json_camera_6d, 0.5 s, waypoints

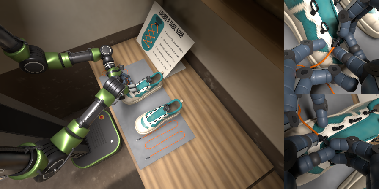R -54 -28 794, 54 -9 83, 78 -30 -54, 0, tips 0 -4 128, 12 6 131, -12 4 130. L -83 -50 809, 68 63 36, -33 71 -62, 0, tips 0 10 145, 12 -18 147, -12 21 97. Base. Camera 800, 0 -41 -91
{"right": {"position": [-0.054, -0.028, 0.794], "rotation": [-0.301, -0.949, 0.091, 0.784, -0.301, -0.543], "gripper": 0.000, "thumb": [0.000, -0.004, 0.128], "index": [0.012, 0.006, 0.131], "middle": [-0.012, 0.004, 0.130]}, "left": {"position": [-0.083, -0.050, 0.809], "rotation": [0.653, -0.305, -0.693, -0.329, 0.710, -0.623], "gripper": 0.000, "thumb": [0.000, 0.010, 0.145], "index": [0.012, -0.018, 0.147], "middle": [-0.012, 0.021, 0.097]}, "base": [0.000, 0.000, 0.000]}

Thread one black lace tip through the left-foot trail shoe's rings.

{"right": {"position": [-0.044, -0.025, 0.777], "rotation": [-0.338, -0.879, 0.337, 0.653, -0.477, -0.589], "gripper": 0.000, "thumb": [0.000, 0.000, 0.125], "index": [0.012, 0.001, 0.128], "middle": [-0.012, 0.000, 0.128]}, "left": {"position": [-0.082, -0.050, 0.809], "rotation": [0.653, -0.305, -0.693, -0.329, 0.710, -0.623], "gripper": 0.000, "thumb": [0.000, 0.011, 0.145], "index": [0.012, -0.017, 0.147], "middle": [-0.012, 0.021, 0.097]}, "base": [0.000, 0.000, 0.000]}
